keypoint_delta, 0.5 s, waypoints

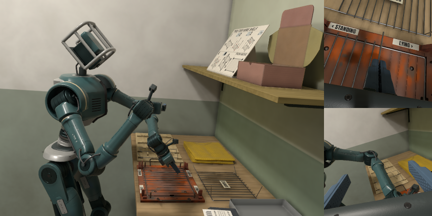R -27 249 1197, 11 9 99, 99 0 -12, 110. L 133 612 1315, 63 77 11, 16 1 -99, 2. Base. Camera 691, 2 21 98, 100 -9 0

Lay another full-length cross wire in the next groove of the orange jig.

R500500500 L501510492499500502500500493 B500500500
